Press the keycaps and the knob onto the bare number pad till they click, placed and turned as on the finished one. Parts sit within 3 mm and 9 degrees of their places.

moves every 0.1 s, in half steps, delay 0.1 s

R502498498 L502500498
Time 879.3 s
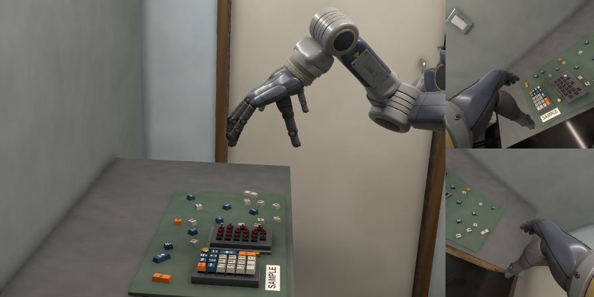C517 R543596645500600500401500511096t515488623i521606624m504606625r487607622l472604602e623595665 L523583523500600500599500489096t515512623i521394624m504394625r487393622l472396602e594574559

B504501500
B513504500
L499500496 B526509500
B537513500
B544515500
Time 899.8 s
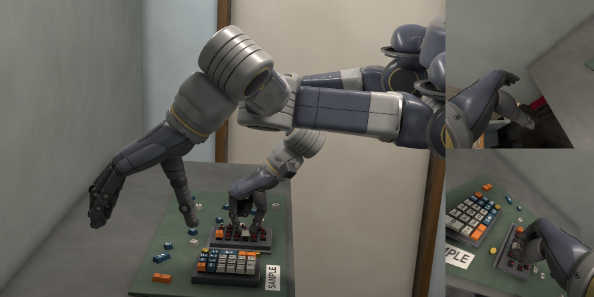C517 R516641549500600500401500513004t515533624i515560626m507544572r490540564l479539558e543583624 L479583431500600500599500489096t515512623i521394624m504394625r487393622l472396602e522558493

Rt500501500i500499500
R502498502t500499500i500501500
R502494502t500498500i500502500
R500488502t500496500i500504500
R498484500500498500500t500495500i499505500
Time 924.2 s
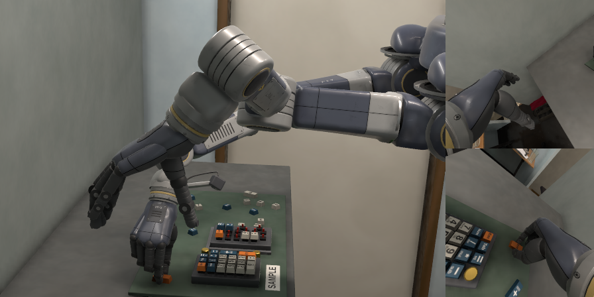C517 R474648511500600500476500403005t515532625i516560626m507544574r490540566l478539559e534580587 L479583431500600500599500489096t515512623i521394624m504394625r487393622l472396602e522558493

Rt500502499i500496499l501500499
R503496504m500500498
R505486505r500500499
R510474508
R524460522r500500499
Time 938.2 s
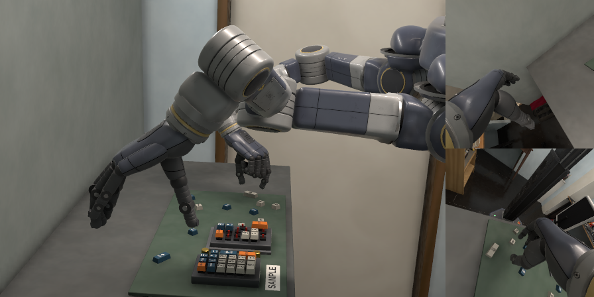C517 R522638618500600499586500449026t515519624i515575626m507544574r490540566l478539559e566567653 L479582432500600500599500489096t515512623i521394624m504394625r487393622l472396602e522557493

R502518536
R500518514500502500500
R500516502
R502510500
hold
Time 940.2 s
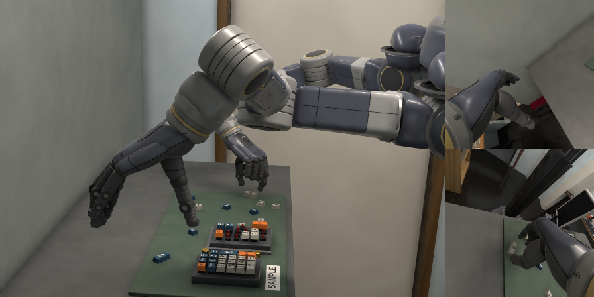C517 R522645624500600500584500445026t515519624i515575626m507544574r490540566l478539559e567572654 L479583432500600500599500489096t515512623i521394624m504394625r487393622l472396602e522558493

R504522499t500505500i500495500
R502514500t500506500i500494500
R502506500i500494500e491498496
R502502498t500501500i500498500
Rt500501500i500498500m499500499r500500499
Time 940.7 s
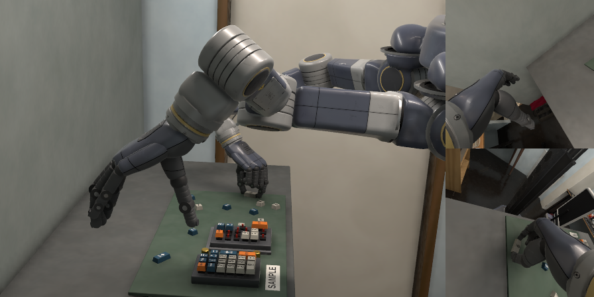C517 R522649624500600500584500445019t515523624i515571626m507544574r490540566l478539559e567573653 L479583432500600500599500489096t515512623i521394624m504394625r487393622l472396602e522558493

Ri500497499l501500499
R502498500m500500498r500500498
R501488496500502500500t500502499
R502476489500504500500t500502500
R505466469500512500500
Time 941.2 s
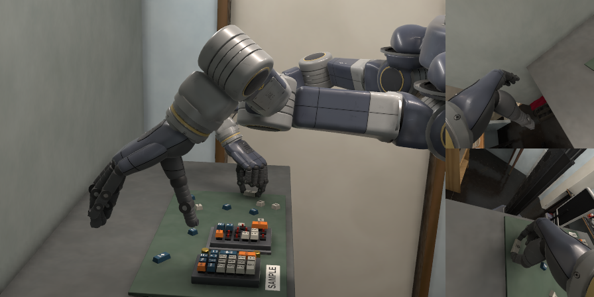C517 R522646623500600500583500444019t515523624i515569625m507544572r490540564l479539558e567572654 L479583432500600500599500489096t515512623i521394624m504394625r487393622l472396602e522558493

R507458446500522500500
R506462420500534500500e507488505
R507472401500542500500e505492503
R507486393500544500500e500500500
R507494391500544500500e495508497
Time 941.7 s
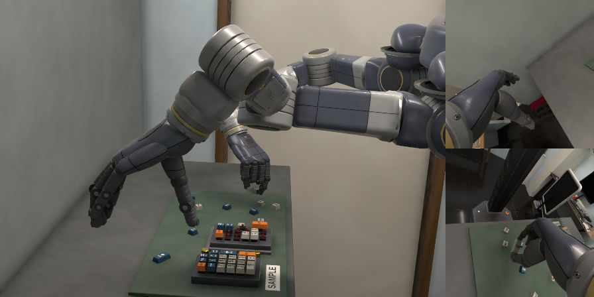C517 R523638601500600501561501421019t515523625i515569625m507544572r490540564l479539558e569570655 L479583432500600500599500489096t515512623i521394624m504394625r487393622l472396602e522558493

R507498391498546500500e493508495
R507500391498546502500e491506494
R507500391498546502500e481502487
R507500389498546500500e475496484
R507500391498546500500e465490476
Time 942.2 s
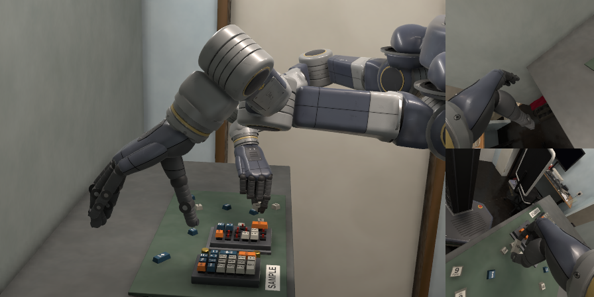C517 R525638571500600501523501403019t515523625i515569625m507544572r490540564l479539558e564570652 L479583432500600500599500489096t515512623i521394624m504394625r487393622l472396602e522558493

R508500395498542502500e458478469
R507500411498536502500
R506500432498528502500
R503500459500518502500
R503500483
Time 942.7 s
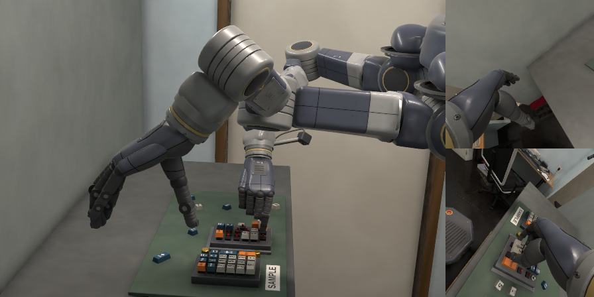C517 R526638550500600501493501400019t515523625i515569625m507544572r490540564l479539558e554563644 L479583431500600500599500489096t515512623i521394624m504394625r487393622l472396602e522558493

R501500496498502500500
hold
hold
hold
hold
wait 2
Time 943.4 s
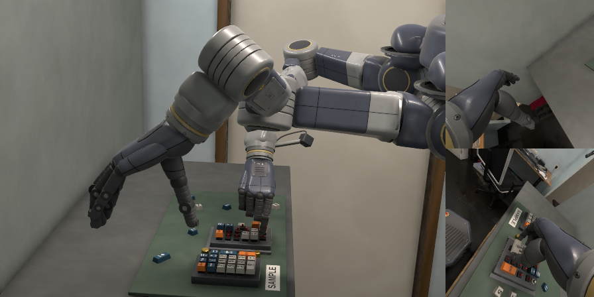C517 R526638550500600500492500400019t515523625i515569625m507544572r490540564l479539558e554564644 L479583431500600500599500489096t515512623i521394624m504394625r487393622l472396602e522558493

hold
hold
R502500502
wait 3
R502504502500502500500
R502508502
R504510501500502500500
R502510500
R502510500
